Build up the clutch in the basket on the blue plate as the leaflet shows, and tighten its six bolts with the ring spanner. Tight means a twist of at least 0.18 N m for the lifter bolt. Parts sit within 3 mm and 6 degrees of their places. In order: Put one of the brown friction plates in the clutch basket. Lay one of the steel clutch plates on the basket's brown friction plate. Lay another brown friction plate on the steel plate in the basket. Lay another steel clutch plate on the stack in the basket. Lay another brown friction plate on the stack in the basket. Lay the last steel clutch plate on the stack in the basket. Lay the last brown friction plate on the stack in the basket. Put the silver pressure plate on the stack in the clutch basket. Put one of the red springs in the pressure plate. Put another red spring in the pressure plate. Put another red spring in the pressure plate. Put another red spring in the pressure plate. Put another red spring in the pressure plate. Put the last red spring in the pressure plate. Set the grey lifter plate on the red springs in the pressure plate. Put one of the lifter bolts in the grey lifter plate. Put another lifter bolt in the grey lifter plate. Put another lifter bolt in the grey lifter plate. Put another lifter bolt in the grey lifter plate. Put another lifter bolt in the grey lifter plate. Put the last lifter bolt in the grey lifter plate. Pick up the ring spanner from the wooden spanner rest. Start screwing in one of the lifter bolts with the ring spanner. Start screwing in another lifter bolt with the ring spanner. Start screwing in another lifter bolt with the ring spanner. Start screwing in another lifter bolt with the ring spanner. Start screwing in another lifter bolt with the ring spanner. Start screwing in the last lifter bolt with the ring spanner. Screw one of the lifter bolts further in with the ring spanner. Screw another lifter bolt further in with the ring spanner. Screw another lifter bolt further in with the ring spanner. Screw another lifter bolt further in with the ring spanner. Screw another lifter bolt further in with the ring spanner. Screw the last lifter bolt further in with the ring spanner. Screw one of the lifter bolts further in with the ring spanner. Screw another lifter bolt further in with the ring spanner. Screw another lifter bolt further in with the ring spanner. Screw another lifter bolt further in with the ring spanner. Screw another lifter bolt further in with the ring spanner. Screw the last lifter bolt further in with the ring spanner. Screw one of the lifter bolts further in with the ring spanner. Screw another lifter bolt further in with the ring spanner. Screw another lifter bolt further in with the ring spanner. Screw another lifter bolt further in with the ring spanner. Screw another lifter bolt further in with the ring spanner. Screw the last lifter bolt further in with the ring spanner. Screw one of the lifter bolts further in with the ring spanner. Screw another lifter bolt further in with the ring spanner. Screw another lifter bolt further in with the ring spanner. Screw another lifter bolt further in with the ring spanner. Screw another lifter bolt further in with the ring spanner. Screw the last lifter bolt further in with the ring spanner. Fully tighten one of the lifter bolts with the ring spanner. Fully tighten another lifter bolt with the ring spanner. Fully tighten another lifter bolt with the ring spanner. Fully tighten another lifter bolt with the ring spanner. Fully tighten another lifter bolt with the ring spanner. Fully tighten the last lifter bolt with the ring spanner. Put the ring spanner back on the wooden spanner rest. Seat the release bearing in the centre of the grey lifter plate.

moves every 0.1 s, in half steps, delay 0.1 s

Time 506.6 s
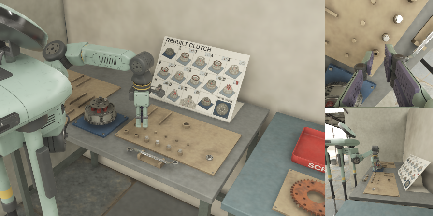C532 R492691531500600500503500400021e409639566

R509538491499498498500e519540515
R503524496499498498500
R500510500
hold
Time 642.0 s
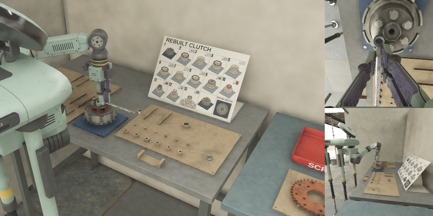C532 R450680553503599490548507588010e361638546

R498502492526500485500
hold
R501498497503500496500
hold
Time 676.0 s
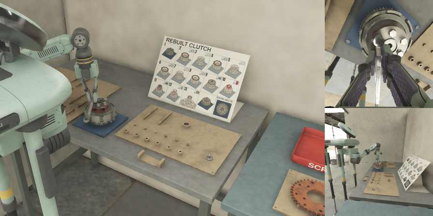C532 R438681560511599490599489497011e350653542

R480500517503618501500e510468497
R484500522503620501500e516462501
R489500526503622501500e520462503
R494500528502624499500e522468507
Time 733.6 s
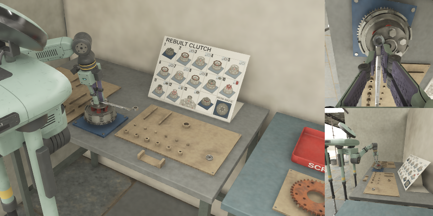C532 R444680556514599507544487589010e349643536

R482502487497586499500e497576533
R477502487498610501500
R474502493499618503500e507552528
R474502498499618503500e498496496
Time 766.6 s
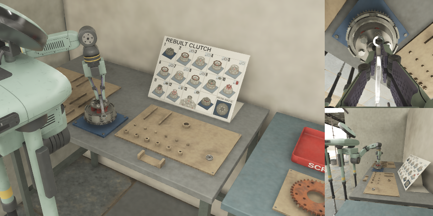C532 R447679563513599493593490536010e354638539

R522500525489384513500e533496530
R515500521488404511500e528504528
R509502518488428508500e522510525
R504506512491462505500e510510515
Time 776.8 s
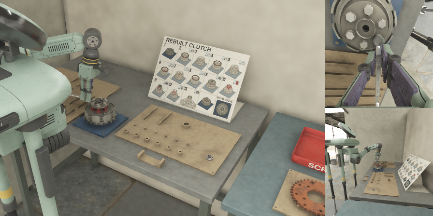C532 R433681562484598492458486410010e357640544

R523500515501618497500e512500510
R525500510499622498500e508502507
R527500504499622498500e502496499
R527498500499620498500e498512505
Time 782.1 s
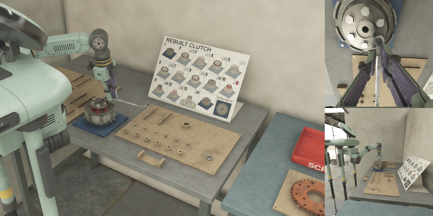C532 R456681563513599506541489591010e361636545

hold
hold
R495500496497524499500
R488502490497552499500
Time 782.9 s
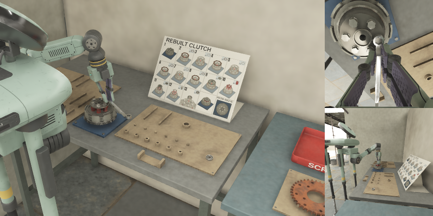C532 R453681560517598497586486549010e358649548

R472500503501618502500e504490500
R475500508503620501500e508466494
R479500515503616501500e512456494
R481500519503616501500e517460498
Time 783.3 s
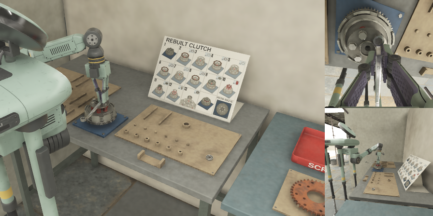C532 R448681560509598484593486467010e359650550

R485500523503618501500e526476511
R491500527502618499500e530480514
R497500529502620499500e531474511
R503500528504616498500e529472508
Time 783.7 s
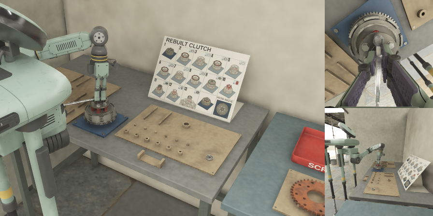C532 R444681564494598482537486408010e363645551

R509500527504618498500e531480511
R515500524501618497500e528482510
R518500522501618497500e524486508
R523500518501618497500e517492507
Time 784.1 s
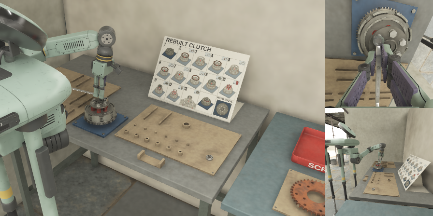C532 R445681569484598493457486411010e369641553

R525500514501620497500e515498508
R527500509499618498500e508502507
R527500504499620498500e502504504
R529500499499618498500e496506500
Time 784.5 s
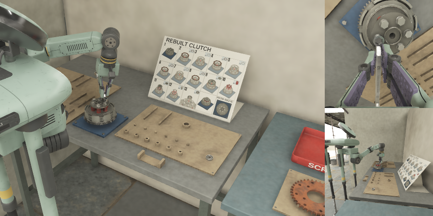C532 R449681572484598507404486474010e372640555

R528500493499620498500e493518504
R526498489499616498500e487512497
R520498487499598498500e488516499
R514498488499574498500
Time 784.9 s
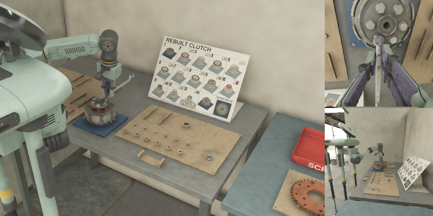C532 R455681571496598517420487559010e370643555

R510498488499554498500
R508498489500546500500e493508499
R505498493500534500500e491492491
R504498494499522498500e492486488
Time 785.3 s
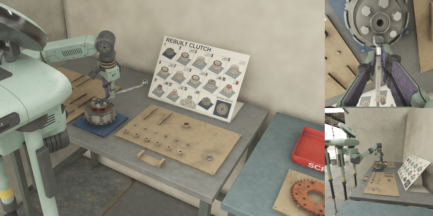C532 R456681569502598518443486581010e368645555

R503498496499512498500
hold
hold
R502498499500496500500
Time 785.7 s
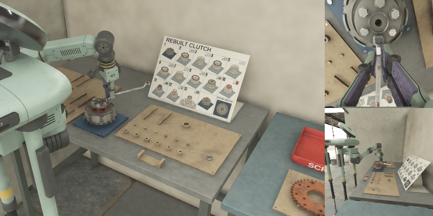C532 R456681569503598517447487584010e367644554

R500496500500490500500
R500486500
R503474496
R509474482499508498500
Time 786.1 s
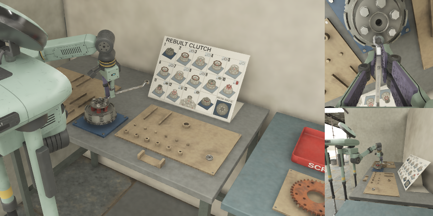C532 R456680569502598517444487582010e368643554

R517484464500522500500
R531494437498538501500
R541498414498552501500e532500519
R547498399498562501500e544502525
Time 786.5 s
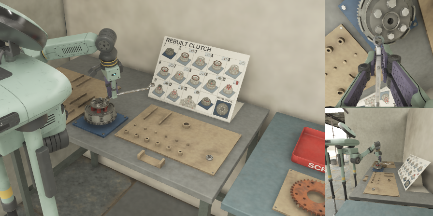C532 R462677557505599515466487593010e372642556

R550498396497564499500e552502527
R550500396499564498500
R551504393499564498500
R546518397501558497500
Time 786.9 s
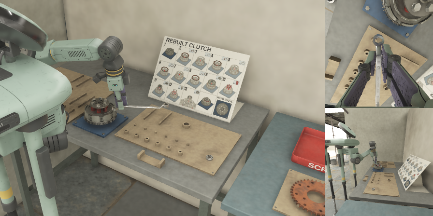C532 R472677536511599512510487599010e385642562

R547534399499552498500
R542554411499542498500e574502521
R538568420499534498500e583522525
R529574438499524498500e578546530
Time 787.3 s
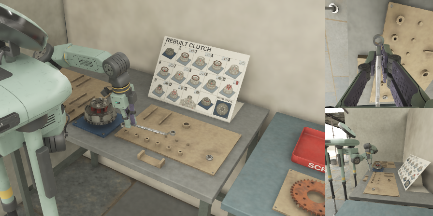C532 R481687517515599508541486590010e402643567

R523574452496516497500e563548522
R513566473497510499500
R505554488
R499536498
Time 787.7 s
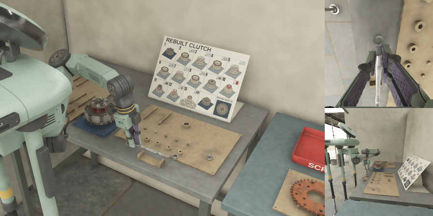C532 R484700510516599506548487587010e411650570

R500522500
R500512500
R500508500
hold
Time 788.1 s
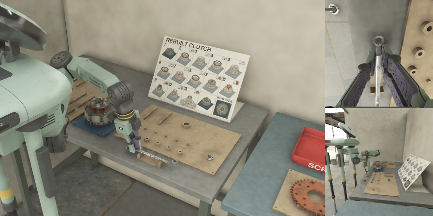C532 R484704510516599506548487587010e411652571

R500502500
hold
hold
R498500501500500500510
R500500500500500500507
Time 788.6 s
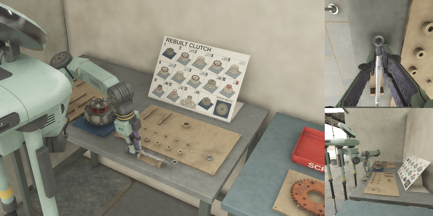C532 R484705510516599506548487587010e411652571

hold
hold
R500496500
R498482501
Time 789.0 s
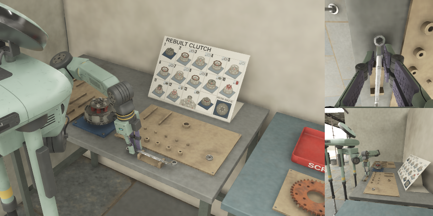C532 R484705510516599506548487587018e411652571

R501466502500500500522
R505450502
R517444498499498503500
R543458496497494511500
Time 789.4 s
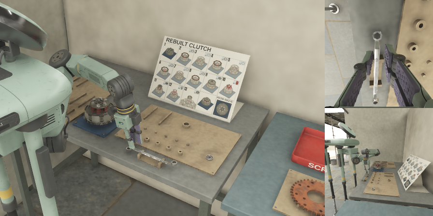C532 R485695510516599506547487587029e412648570

R572480492493492517500
R595496492492490520500
R607500490493488517500e622500480
R612502490495484512500e620516476
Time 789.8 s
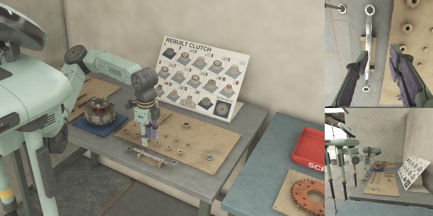C532 R500693509504600502543497590040e427644567

R618504489496482506500e611514470
R616504490500482500500
R616504490501482497500
R617504492501482497500
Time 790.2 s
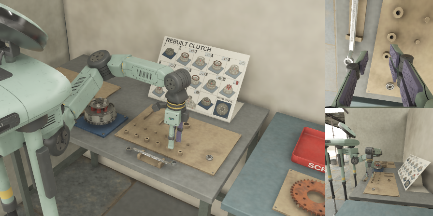C532 R523693506499600500532501595040e450646561

R614506491501484497500
R610506491501484497500
R597510493501486497500
R571522495501488497500
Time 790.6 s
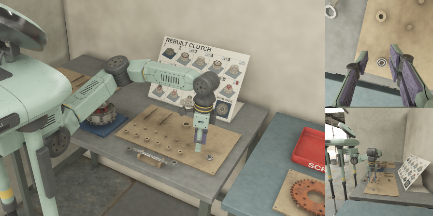C532 R546694504499600500521501598040e468646551

R548536498501492497500
R522536500
R507526501
R502512499
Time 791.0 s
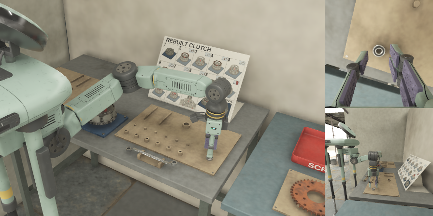C532 R555700504499600500516500599040e476650545

R500506500
hold
hold
R500510500
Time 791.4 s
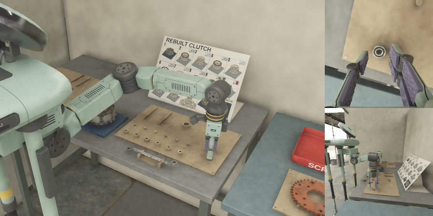C532 R555701504500600500516500599040e475650546

R500520500
R500524500
R500520500
hold
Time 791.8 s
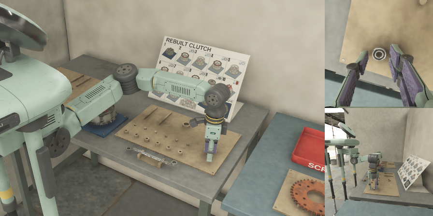C532 R555705504500600500516500599040e475652546

hold
hold
R500500500500500500481
hold
hold
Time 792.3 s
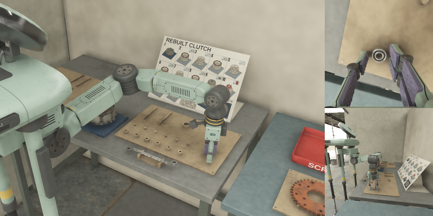C532 R555706504500600500516500599037e475653547

hold
hold
hold
hold
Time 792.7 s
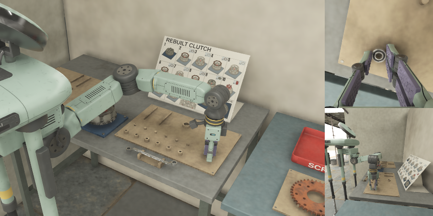C532 R555706504500600500516500599026e475653547

hold
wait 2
R500492500
R500476500
R495454503500498500500
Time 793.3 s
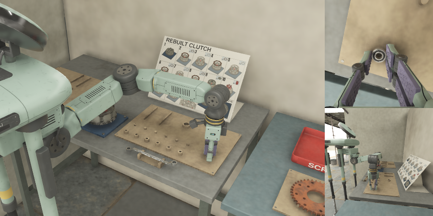C532 R555705504500600500516500599026e475652547

R486436507500496500500
R465438520500492500500
R439456534500486500500
R416474546500482500500
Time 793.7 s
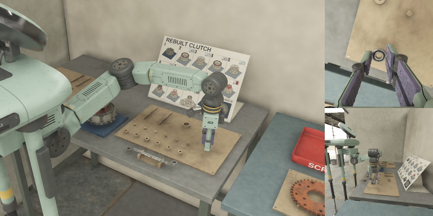C532 R550693506500600500512500599026e472647547

R403480552499478503500
R400484554499478503500
R396484556499476503500e394484548
R396484556499476503500e390484541
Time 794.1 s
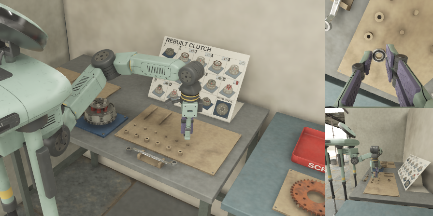C532 R530689517501600500497500600026e455644558

R400484554499476503500e392486531
R398484555501476502500
R399484552501478502500
R400484554499478503500
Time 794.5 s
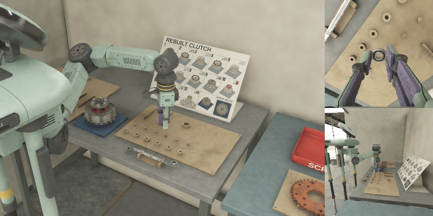C532 R510686528501600500481500598026e431641565

R398484555498476501500
R398484555498476501500
R395484554501478502500e384506492
R398484555501478502500e388506483
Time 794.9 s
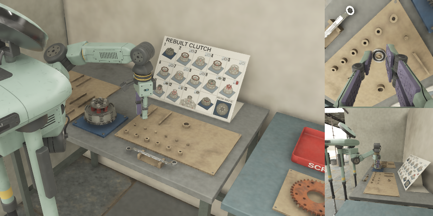C532 R486682540501600500463500593026e402643567

R400484554499476503500e392512479
R398484555498476501500e396518473
R398486555501478502500e390502457
R400490554501480502500e393490445
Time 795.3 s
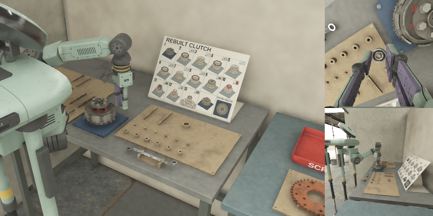C532 R468679550501600500450501587026e385645563

R407494550499484503500e408498448
R417498545499488503500e428514461
R432500537501490502500e441514465
R452504525500492500500e455498465
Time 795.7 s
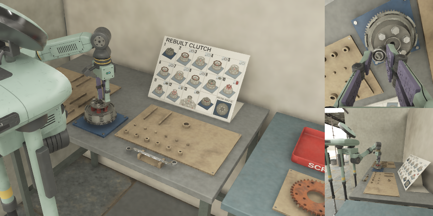C532 R449678560500600499441501581026e366646553

R473510514e471486470
R488512508e486486482
hold
hold
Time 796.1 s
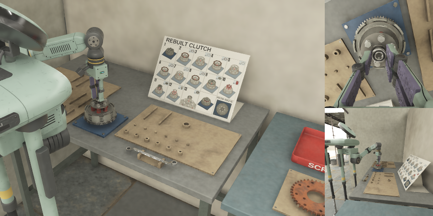C532 R444680563500600499439501579026e359645547

hold
hold
R502504499
R500510500
R500512500
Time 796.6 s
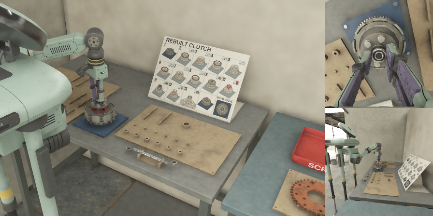C532 R444681562500600499439500579026e359645548

R500508500500500500510
R500504500500500500507
hold
hold
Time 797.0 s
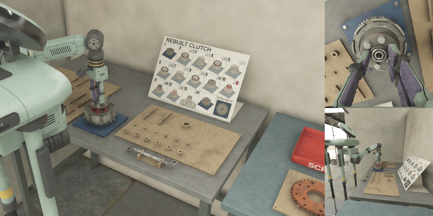C532 R444682562500600499439501579033e359645548

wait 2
R500496500
R500492500
R500490500
R500492500
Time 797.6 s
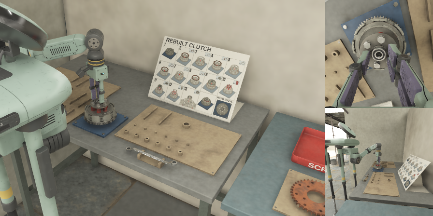C532 R444681562500600499439501579033e359645548

hold
R500498500
R500500500500500500474
hold
hold
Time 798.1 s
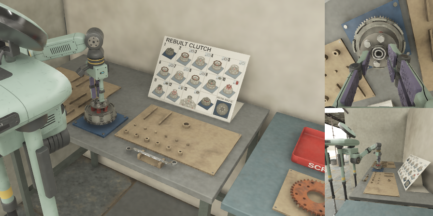C532 R444680563500600499439501579033e359645548

hold
hold
hold
hold
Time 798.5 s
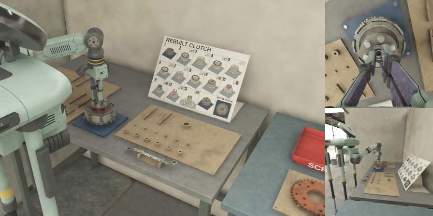C532 R444680563500600499439501579005e359645548

hold
hold
R500504500
R500508500
R500510500
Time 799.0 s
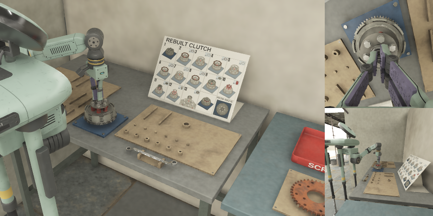C532 R444681562500600499439501579004e359645548

R500510500
R500512500
R500514500
R500518500
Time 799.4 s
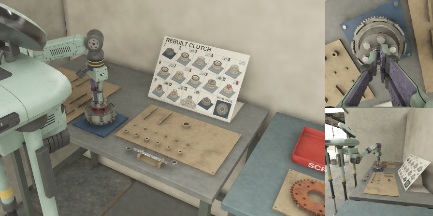C532 R444682562500600500439500579002e358646548

R500522500
R500524500
R502526499
hold
hold
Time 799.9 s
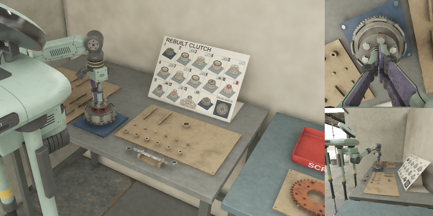C532 R444683562500600500439500579000e358646548

hold
R500510500500500500540
R499490498500500500540
R495452496500500500540e502476490
R488416490500500500540e504458482
